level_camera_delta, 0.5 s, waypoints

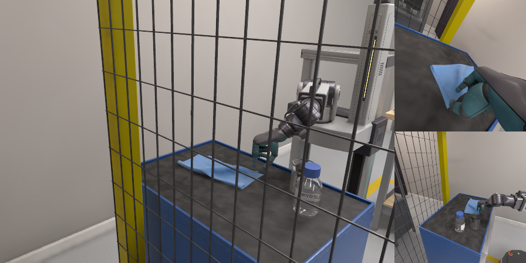R 221 479 1014, -18 98 -5, -98 -18 7, 3, tips 21 29 122, 21 65 123, 6 30 87, -8 26 68, -18 29 65. Camera 519, 0 34 94, 100 -1 0

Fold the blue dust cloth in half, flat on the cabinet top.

R494500505508471473501t500500500i500500500m500499500r499500500l502500499
